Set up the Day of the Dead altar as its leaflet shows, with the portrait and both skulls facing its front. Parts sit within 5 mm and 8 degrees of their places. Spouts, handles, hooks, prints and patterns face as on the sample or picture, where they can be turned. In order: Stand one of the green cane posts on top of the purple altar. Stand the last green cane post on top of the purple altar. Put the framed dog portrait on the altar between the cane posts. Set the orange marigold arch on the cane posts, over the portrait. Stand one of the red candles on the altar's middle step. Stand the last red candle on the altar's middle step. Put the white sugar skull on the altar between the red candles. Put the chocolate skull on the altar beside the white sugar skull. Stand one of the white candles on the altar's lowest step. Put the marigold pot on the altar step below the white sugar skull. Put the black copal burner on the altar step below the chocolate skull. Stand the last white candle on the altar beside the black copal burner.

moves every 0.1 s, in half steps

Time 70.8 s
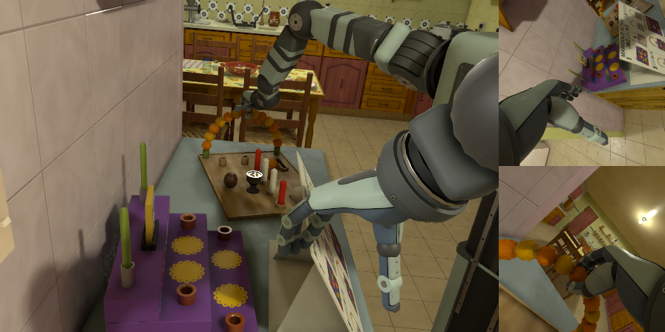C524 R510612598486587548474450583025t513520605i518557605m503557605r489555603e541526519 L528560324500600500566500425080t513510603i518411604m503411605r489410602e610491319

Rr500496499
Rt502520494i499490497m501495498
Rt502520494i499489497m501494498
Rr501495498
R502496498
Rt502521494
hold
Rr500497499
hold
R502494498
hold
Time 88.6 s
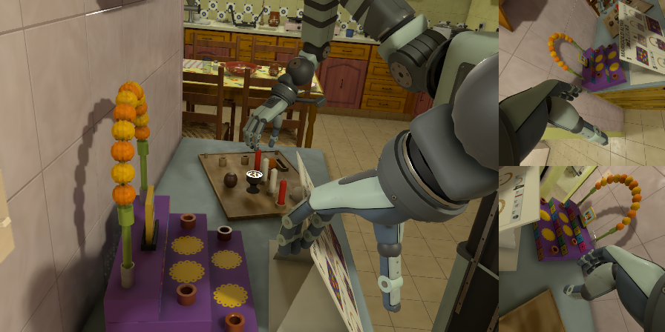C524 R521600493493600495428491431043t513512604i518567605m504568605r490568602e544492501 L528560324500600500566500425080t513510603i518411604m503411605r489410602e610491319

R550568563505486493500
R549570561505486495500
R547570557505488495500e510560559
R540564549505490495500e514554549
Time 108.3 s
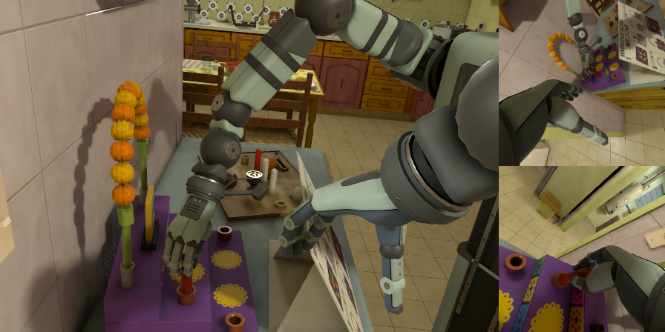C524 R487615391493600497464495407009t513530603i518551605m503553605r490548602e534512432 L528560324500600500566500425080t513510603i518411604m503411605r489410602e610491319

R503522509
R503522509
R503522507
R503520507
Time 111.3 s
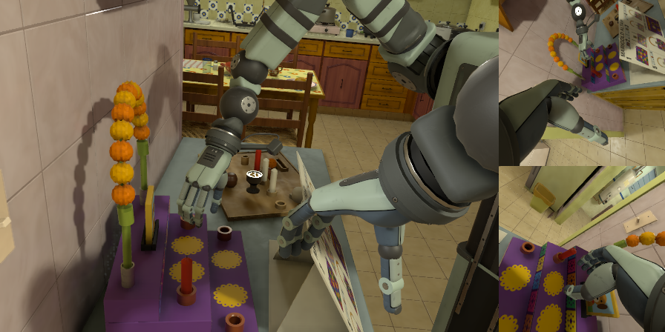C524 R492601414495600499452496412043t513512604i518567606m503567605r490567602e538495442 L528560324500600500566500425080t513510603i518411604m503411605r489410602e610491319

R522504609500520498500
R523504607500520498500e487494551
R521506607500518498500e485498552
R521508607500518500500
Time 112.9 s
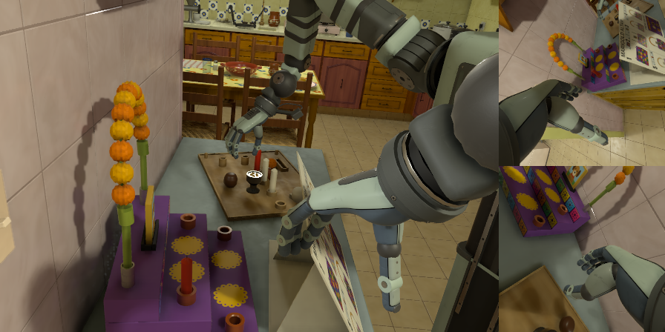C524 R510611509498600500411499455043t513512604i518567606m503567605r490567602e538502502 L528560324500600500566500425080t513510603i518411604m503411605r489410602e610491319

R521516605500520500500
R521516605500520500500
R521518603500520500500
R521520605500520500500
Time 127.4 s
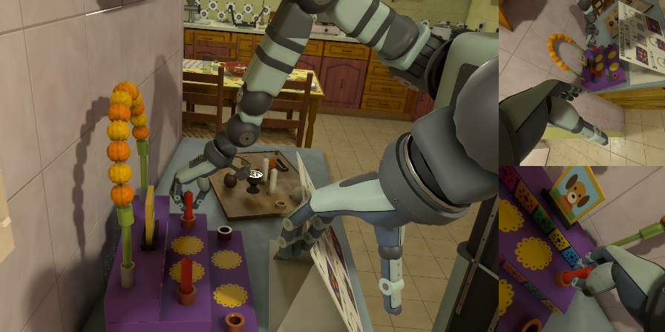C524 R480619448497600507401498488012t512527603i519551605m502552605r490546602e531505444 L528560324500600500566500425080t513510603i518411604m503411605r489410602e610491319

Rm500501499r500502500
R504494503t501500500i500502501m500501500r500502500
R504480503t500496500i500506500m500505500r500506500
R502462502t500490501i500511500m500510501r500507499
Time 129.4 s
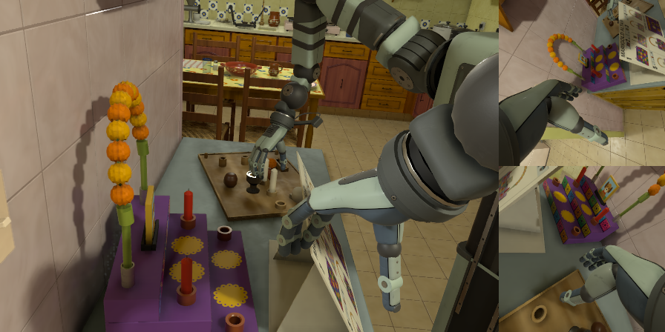C524 R529619501515599496424509436065t513500604i517578605m503578605r490579602e540506509 L528560324500600500566500425080t513510603i518411604m503411605r489410602e610491319

R569542574499476492500
R569544572499476492500
R564546568499478492500
R557548560499482492500
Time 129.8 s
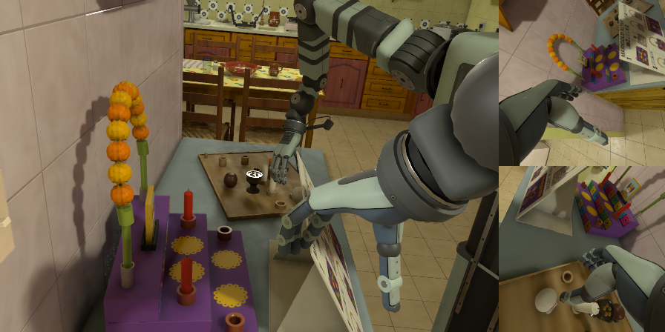C524 R545629517522598498438513423065t513500604i517578605m503578605r490579602e544518519 L528560324500600500566500425080t513510603i518411604m503411605r489410602e610491319

R541540543499488494500
R524530524500492498500
R511516508
R504504501
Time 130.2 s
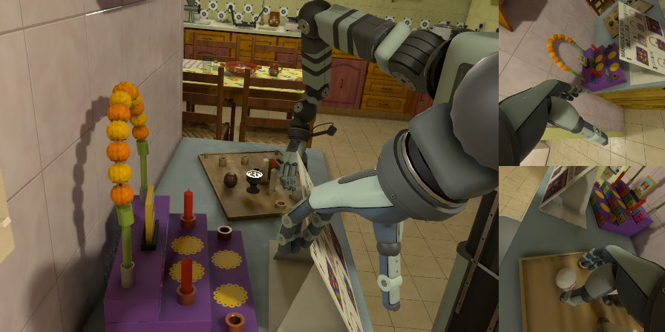C524 R551636524524597499443514419065t513500604i517578605m503578605r490579602e547525525 L528560324500600500566500425080t513510603i518411604m503411605r489410602e610491319

hold
hold
hold
hold
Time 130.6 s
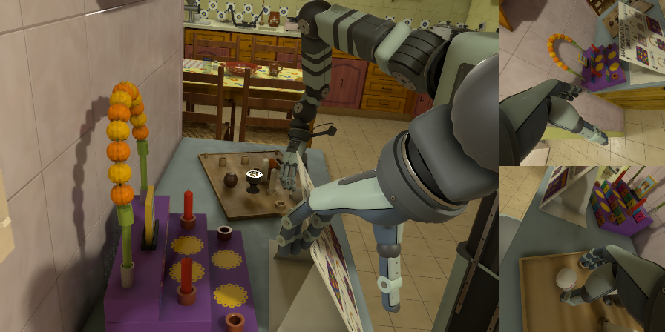C524 R551636524525597499443514419065t513500604i517578605m503578605r490579602e547526525 L528560324500600500566500425080t513510603i518411604m503411605r489410602e610491319

R503498496
hold
hold
hold
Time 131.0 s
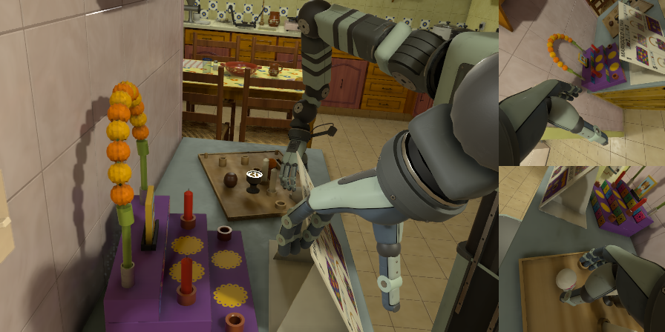C524 R551636524525597499443514419065t513500604i517578605m503578605r490579602e547525525 L528560324500600500566500425080t513510603i518411604m503411605r489410602e610491319

R507510497t500505500i500496500m500496500r500497500
R509520497t500508500i500493500m500493500r500494500
R509528497t500511500i500490500m500490500r500491500
R506532499500500500500t500512500i500489500m500489500r500489500
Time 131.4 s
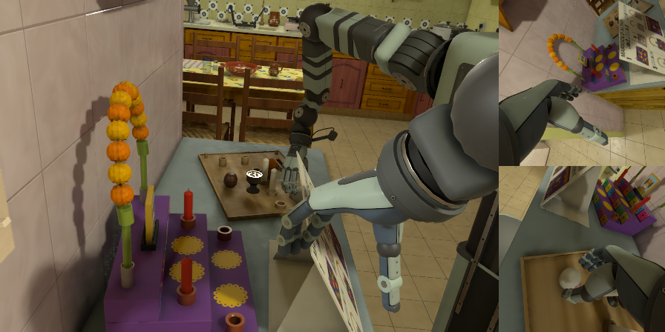C524 R552640523525597499443514419052t513507604i517572605m503572605r490573602e549528526 L528560324500600500566500425080t513510603i518411604m503411605r489410602e610491319

R502528498t500502500i500496500m500496500r500493500
R502520498t500505500i500498500r500493500
R502510500t500499500i500499500m500499500r500499500
Rt500504500i500495500m500495500r500497500
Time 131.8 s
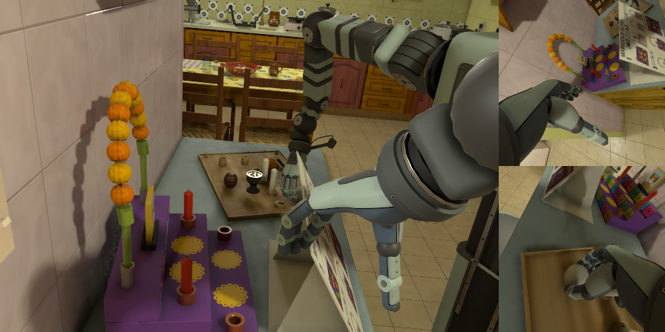C524 R552645523525597499443514419041t513513604i517566605m503567605r490565602e551532528 L528560324500600500566500425080t513510603i518411604m503411605r489410602e610491319

R502498498t500504500r500497500
Rt500502500i500499500m500499500
Rt500506500i500498500r500496500
Rt501510498i500496499m500499499
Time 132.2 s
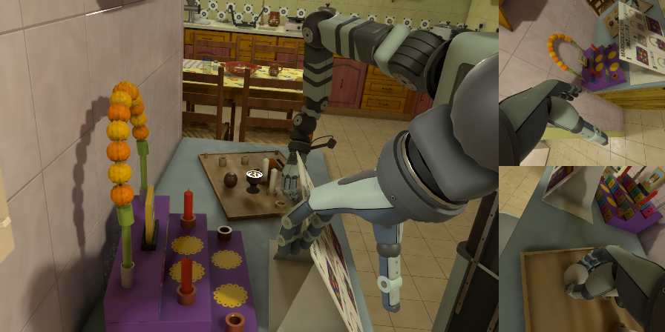C524 R552645523525597499443514419037t513514605i517564605m503564605r490561602e551532528 L528560324500600500566500425080t513510603i518411604m503411605r489410602e610491319

Rt501511498i500494499m500497499
Rt501512498i500492499m500495499
R502496498t500510498r500498500
R502482498
R499466496500504500500
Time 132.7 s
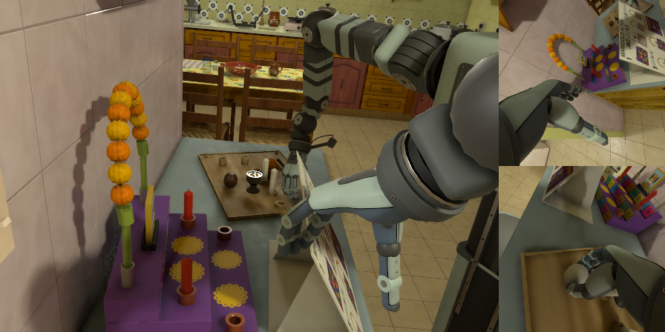C524 R552644523525597499443514419035t513516604i518564605m503564605r490559602e550531528 L528560324500600500566500425080t513510603i518411604m503411605r489410602e610491319

R479454478500514500500
R462448461500524500500e476452472
R452450449500532500500e481448470
R450458445500534500500
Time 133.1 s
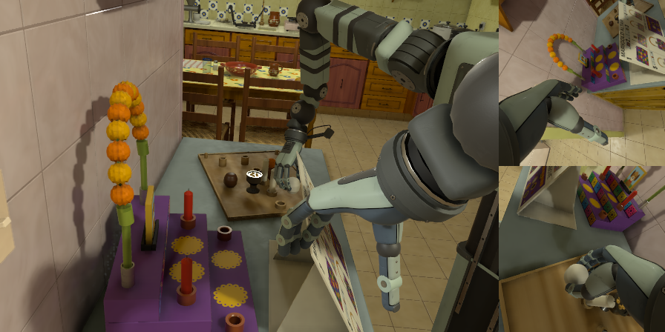C524 R544634516525597495430514430035t512515604i518563605m503563605r490558602e545521522 L528560324500600500566500425080t513510603i518411604m503411605r489410602e610491319

R451462443500536500500
R451464443498536500500
R453468443498536500500
R453468441500534502500
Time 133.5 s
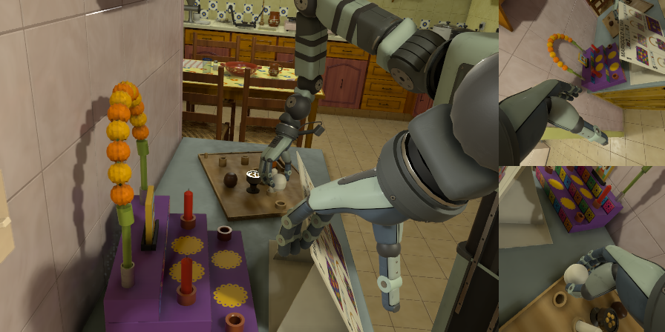C524 R532627503523597488414514452035t512515604i518563605m503563605r490558602e542511515 L528560324500600500566500425080t513510603i518411604m503411605r489410602e610491319

R455470440500534502500t502511498
R457472440500536500500
R457472440500536500500
R460472438500536500500
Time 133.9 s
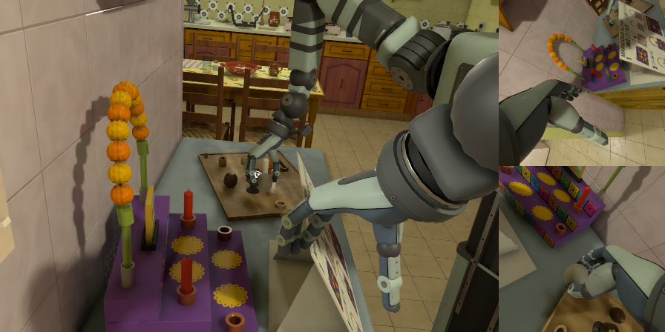C524 R522621489518597483404514477035t513515604i518563606m503563605r490558602e540504507 L528560324500600500566500425080t513510603i518411604m503411605r489410602e610491319

R460474436500536500500e486470449
R462476437500534500500
R462476437500536502500
R464476437500536500500
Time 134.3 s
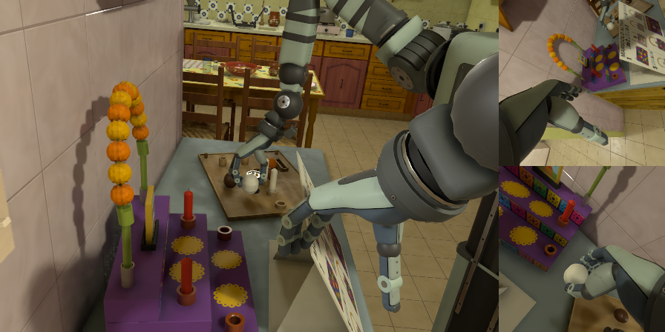C524 R512616475513597479401514504035t513515604i518563606m503563605r490558602e536497493 L528560324500600500566500425080t513510603i518411604m503411605r489410602e610491319

R467478434500536500500
R467480434500538500500
R467478432500538502500
R469480432500538502500
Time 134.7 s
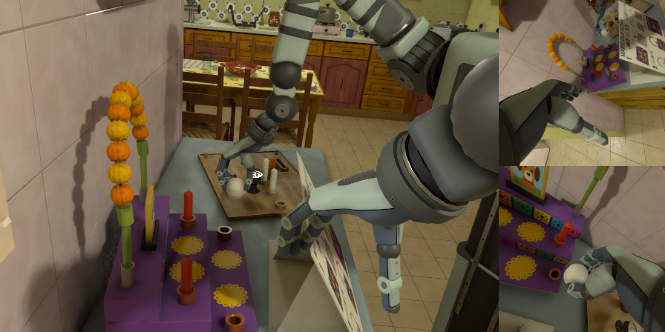C524 R504612460506597476406514531035t513515604i518563606m503563605r490558602e535492467 L528560324500600500566500425080t513510603i518411604m503411605r489410602e610491319

R471482434498538500500
R471482434498538500500
R473484433500538502500t500511498m501496499
R473486433500536502500
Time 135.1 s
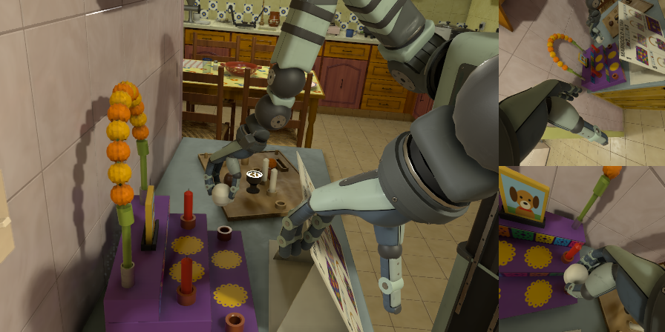C524 R497608444500597476418514556035t513515604i518563606m503563605r490558602e539492446 L528560324500600500566500425080t513510603i518411604m503411605r489410602e610491319

R473488431500536500500
R475490429498538500500
R478494427498538502500
R478496427500536502500
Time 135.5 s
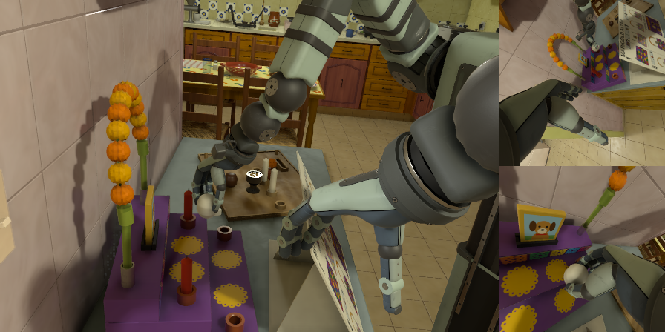C524 R490607428493597476437514576035t513516604i518563606m504563605r490558602e543496433 L528560324500600500566500425080t513510603i518411604m503411605r489410602e610491319

R480502428500536500500
R482512428498534500500
R486534439498528500500e484572465
R491552458500522500500e478582474
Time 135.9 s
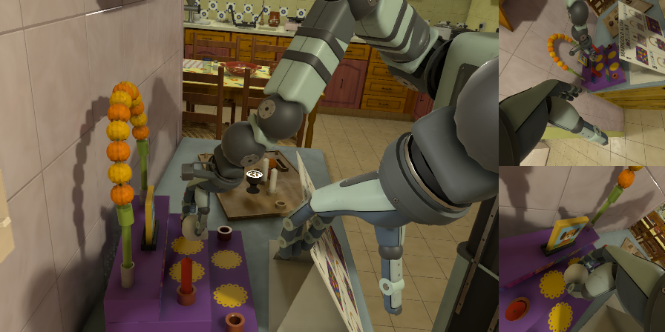C524 R486611412487597479458514590035t513516604i518563606m504563605r490558602e542507424 L528560323500600500566500425080t513510603i518411604m503411605r489410602e610491319

R495552479
R499538496498502502500
R501518504
hold
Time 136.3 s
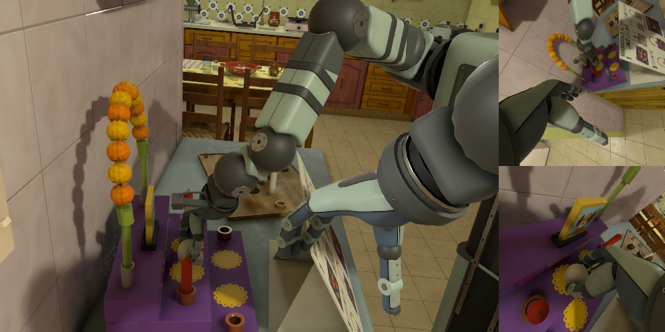C524 R485620409486597479463514592035t513516604i518563606m504563605r490558602e539517422 L528560324500600500566500425080t513510603i518411604m503411605r489410602e611491320

R503498505500500500500
R502498502
hold
R500504502500504498500
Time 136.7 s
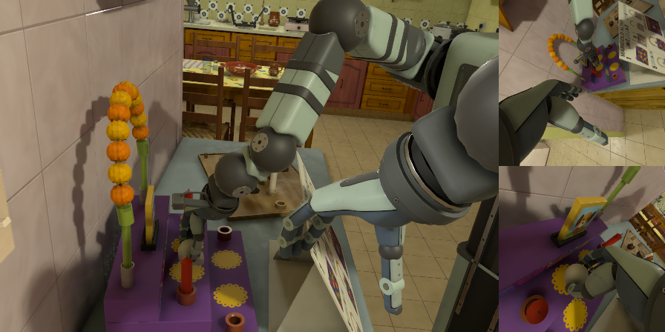C524 R485620409486597480463514592035t513516604i518563606m504563605r490558602e539517421 L528560323500600500566500425080t513510603i518411604m503411605r489410602e611491319

R497510504503506496500
R495516503503506496500
R497522504
R499520504500502500500
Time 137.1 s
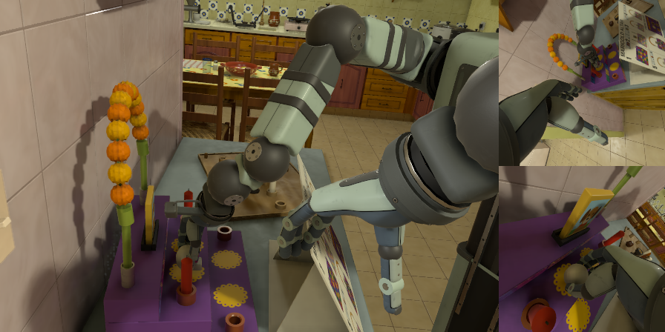C524 R484624409487598482467513593035t513516604i518563606m504563605r490558602e539522420 L528560323500600500566500425080t513510603i518411604m503411605r489410602e611491319

R501516504
hold
hold
R502500502
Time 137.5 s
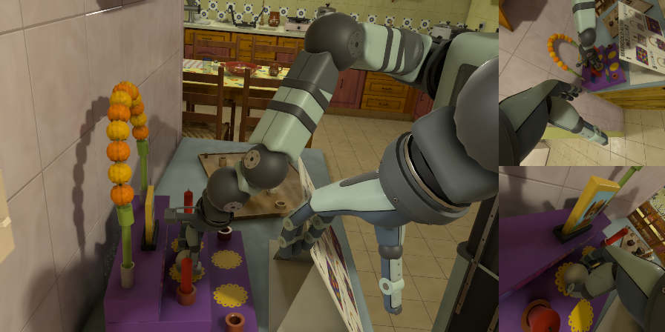C524 R484626410487597482467513594035t513515604i518563606m504563605r490558602e538524420 L528560323500600500566500425080t513510603i518411604m503411605r489410602e611491319

hold
Rt501508499i499494499m500497499
Rt500503500i500498500m500499500
Rt500499500i500501500m500501500
Rr500501500
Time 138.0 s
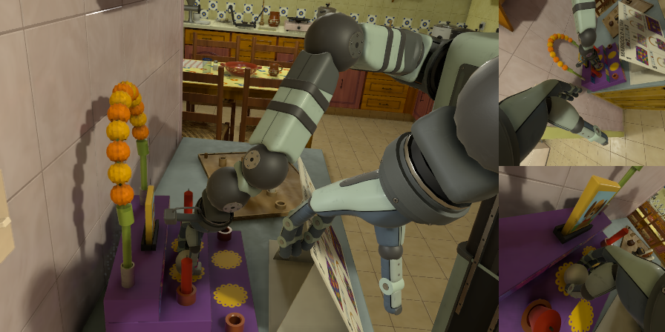C524 R484626409487597482467513594037t513514604i518564606m503564605r490558602e538524420 L528560323500600500566500425080t513510603i518411604m503411605r489410602e610491319

Ri500501500m500501500r500502500
Rt500499500i500501500m500501500
Rt500497500i500503500m500503500r500504500
Rt500493500i500507500m500507500r500508500
Rt500491500i500509500m500510500r500514500
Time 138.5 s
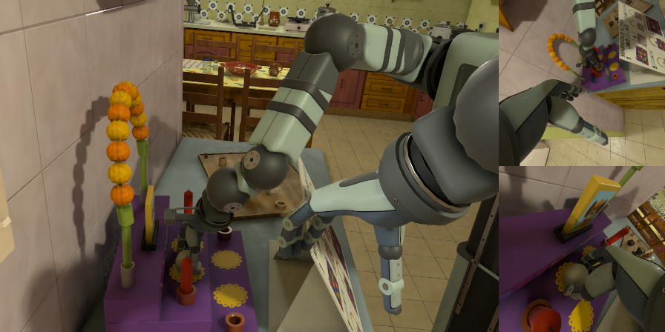C524 R484626409487597482467513594044t513511604i518568606m503567605r490563602e538525420 L528560323500600500566500425080t513510603i518411604m503411605r489410602e610491319

Rt500489500i500511500m500511500r500516500
hold
hold
hold
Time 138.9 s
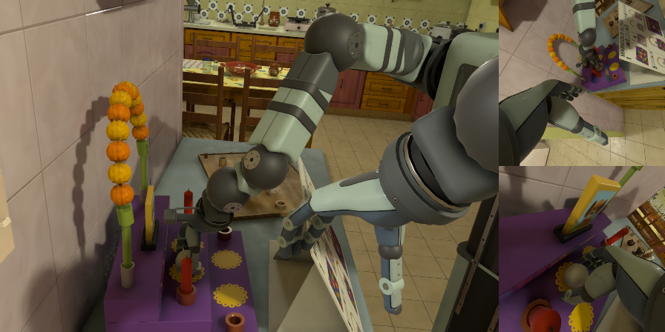C524 R484626409487597482467513594065t513500604i518578606m503578605r490578603e538524420 L528560323500600500566500425080t513510603i518411604m503411605r489410602e611491319

hold
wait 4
R501494504
R501480504
R503462505
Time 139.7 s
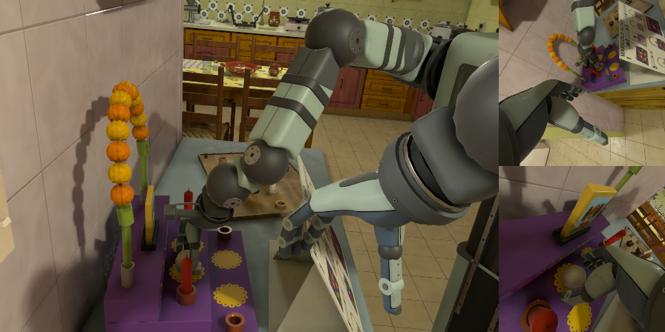C524 R484623410487598482467513594066t513500604i518578606m503578605r490578602e539523420 L528560323500600500566500425080t513510603i518411604m503411605r489410602e611491319

R506438511500496500500
R510422524500490498500
R520432548502480498500
R529454572502470498500
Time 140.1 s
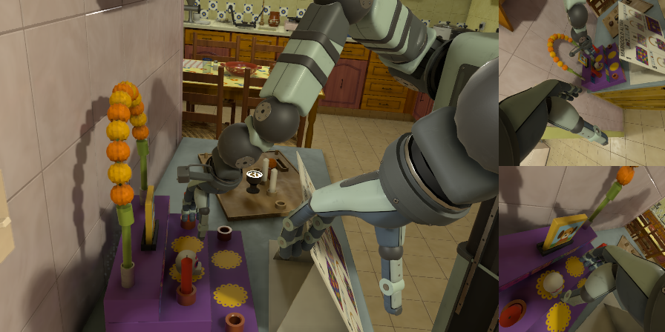C524 R487609417490598481457512589066t513500604i518578606m503578605r490578602e541507426 L528560323500600500566500425080t513510603i518411604m503411605r489410602e611491319

R531472582503464496500
R530484584505462497500
R527492584504462499500
R525496581502464498500
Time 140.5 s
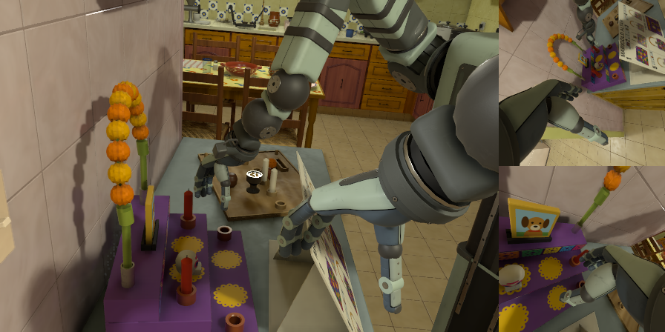C524 R494605435497598482433512574066t513500604i518578606m503578605r490578602e541494437 L528560324500600500566500425080t513510603i518411604m503411605r489410602e610491319

R525500581503464496500
R525502581505464497500
R523504583504464499500
R521504583504464499500
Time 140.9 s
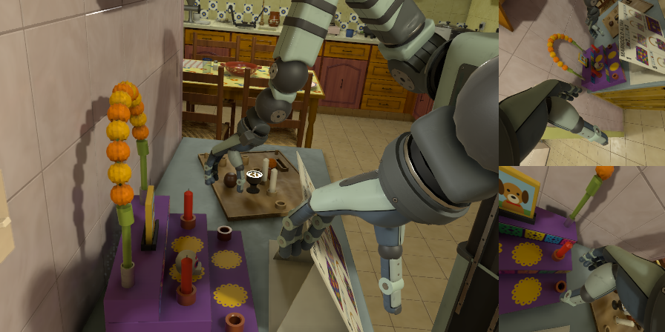C524 R499606453503599484416511553066t513500604i518578606m503578605r490578602e539489451 L528560324500600500566500425080t513510603i518411604m503411605r489410602e610491319

R519508582504464499500
R515510582504462501500
R515510582504462501500
R515512582504462499500
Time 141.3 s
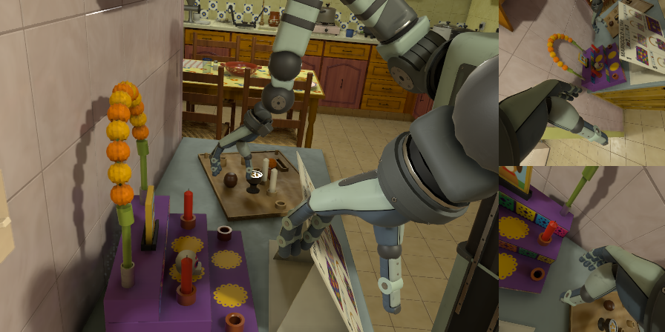C524 R502608471507599488404510527066t513500604i518578606m503578605r490578602e537489473 L528560324500600500566500425080t513510603i518411604m503411605r489410602e610491319

R511514581504462499500e508514607
R510514583504462501500
R509514581504462501500
R507518580504462501500
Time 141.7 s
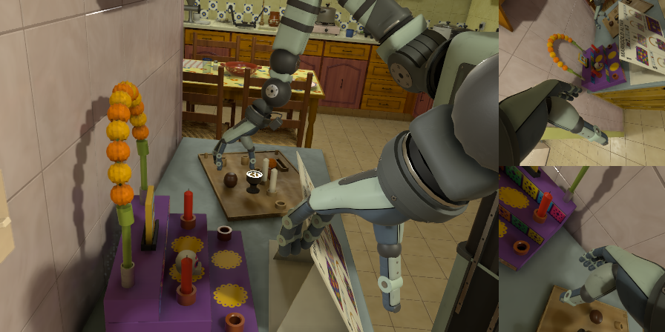C524 R504612489510599493400510500066t513500604i518578606m503578605r490578602e541493496 L528560324500600500566500425080t513510603i518411604m503411605r489410602e610491319

R505518580504464501500
R503520582504464503500
R503522582504462503500
R500524583504462503500
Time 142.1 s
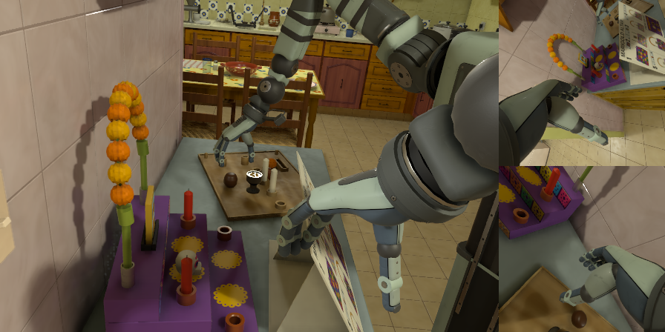C524 R504617507509600498404509472066t513500604i518578606m503578605r490578602e544500509 L528560324500600500566500425080t513510603i518411604m503411605r489410602e610491319

R498526583504464503500
R497530581504464503500
R494534582502464502500
R493538580502466502500
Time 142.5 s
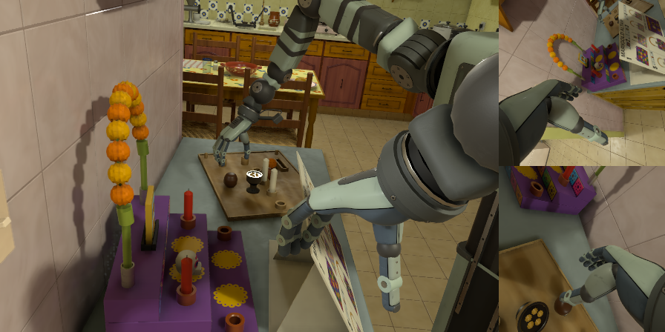C524 R503624526508600502416508446066t513500604i518578606m503578605r490578602e545513519 L528560324500600500566500425080t513510603i518411604m503411605r489410602e610491319

R491548576501466504500
R491552567501470504500
R494546546504482503500
R498534524502492502500
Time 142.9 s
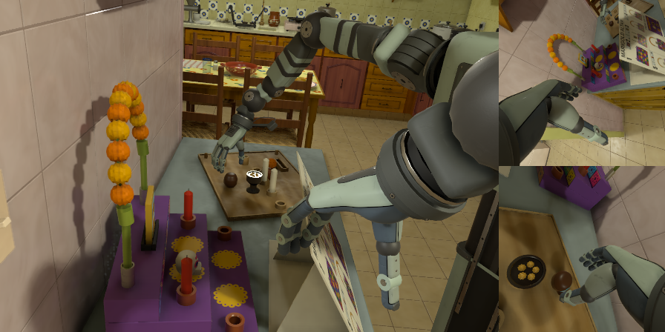C524 R502635539506600504428507431066t513500604i518578606m503578605r490578602e550532528 L528560324500600500566500425080t513510603i518411604m503411605r489410602e610491319

R501514506
R502502500
R500496498502500500500
hold
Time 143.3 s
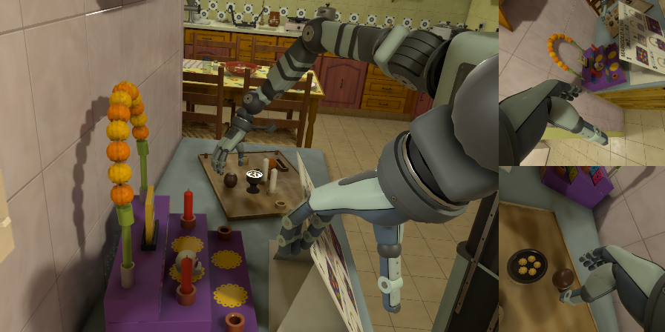C524 R501637540505600505428507431066t513500604i518578606m503578605r490579602e552535529 L528560324500600500566500425080t513510603i518411604m503411605r489410602e610491319

R502498498
hold
R504500499t500503500m500498500r500499500
R507508497t500507500i500496500m500495500r500496500
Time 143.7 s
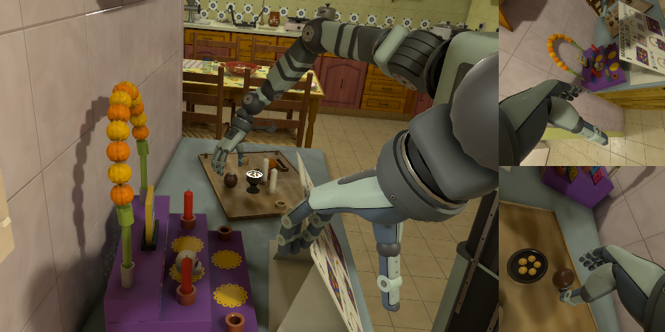C524 R501637539505600505428507431064t513501604i518578606m503577605r490578602e552535529 L528560324500600500566500425080t513510603i518411604m503411605r489410602e610491319

R509518495t500510500i500493500m500491500r500492500
R509526495t500511500i500490500m500489500r500490500e522524512
R507528497t500511500i500490500m500489500r500489500e535532518
R502518502t500504500i500490500m500495500r500493500e520526512 Le498502502
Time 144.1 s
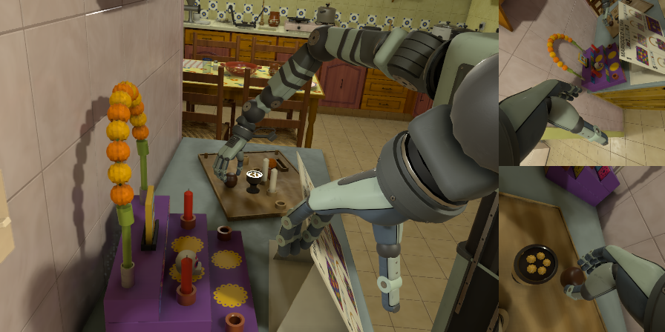C524 R502644539505600505428507431040t513513604i518567606m503565605r490567603e556541532 L528560324500600500566500425080t513510603i518411604m503411605r489410602e610491319

R501510504t500503500i500496500m500495500r500495500e497516493
R503512496t500503500i500496500r500496500e484514487
R502510490498500502500t500499500m500499500e486514487
Rt500504499i500496499r500495500
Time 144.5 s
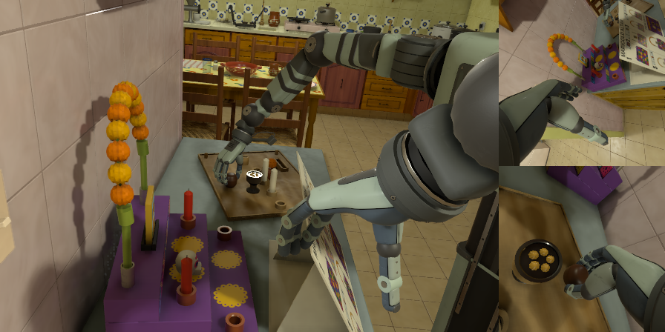C524 R502646539505600505428507431038t513513604i518563606m503563605r490562603e555544531 L528560324500600500566500425080t513510603i518411604m503411605r489410602e610491320

R505500497500500500500t500509499i500495499m500499499
Rt501512498i499494499m500497499
hold
Rt501511499i499492499m500496500r500498500
